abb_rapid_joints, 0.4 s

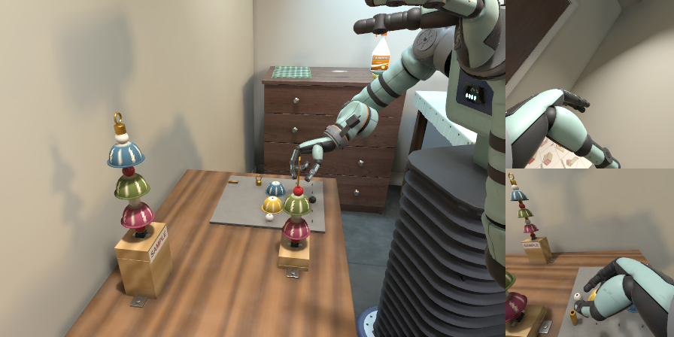R joints 32 37 -46 128 24 -90 146, 473 -67 113, 41 64 -65, 84 -55 -1, 9, tips 13 24 104, 13 55 105, 5 36 62. L joints 44 18 18 131 20 -81 105, 545 314 475, 94 -35 1, -33 -88 -34, 81, tips 13 10 103, 18 -89 104, 3 -90 105. Torso joints 234. Base. Camera 690 601 483, -13 -88 -45, -99 16 -1
T_ROB_R: MoveAbsJ [32.0,37.0,-46.2,127.7,23.9,-90.4,146.1], vmax, fine, tool0;
T_ROB_R: g_MoveTo 8.7;
T_ROB_R: Set_thumb [12.8,24.1,104.3];
T_ROB_R: Set_index [13.0,54.5,105.5];
T_ROB_R: Set_middle [5.3,36.3,62.1];
T_ROB_L: MoveAbsJ [43.7,18.2,17.9,131.5,19.5,-80.9,104.9], vmax, fine, tool0;
T_ROB_L: g_MoveTo 80.6;
T_ROB_L: Set_thumb [12.7,10.3,103.3];
T_ROB_L: Set_index [17.8,-89.0,104.3];
T_ROB_L: Set_middle [3.4,-89.5,105.3];
Set_torso [233.6];
Set_base [0.0,0.0,0.0];

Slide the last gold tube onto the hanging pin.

T_ROB_R: MoveAbsJ [29.3,38.2,-50.2,121.7,14.4,-80.0,146.4], vmax, fine, tool0;
T_ROB_R: g_MoveTo 10.0;
T_ROB_R: Set_thumb [12.9,23.1,104.8];
T_ROB_R: Set_index [12.9,55.3,105.9];
T_ROB_R: Set_middle [5.3,36.4,62.8];
T_ROB_L: MoveAbsJ [43.7,18.2,17.8,131.4,19.3,-80.8,104.9], vmax, fine, tool0;
T_ROB_L: Set_thumb [12.7,10.2,103.3];
T_ROB_L: Set_middle [3.4,-89.4,105.3];
Set_base [-0.1,-0.1,0.0];
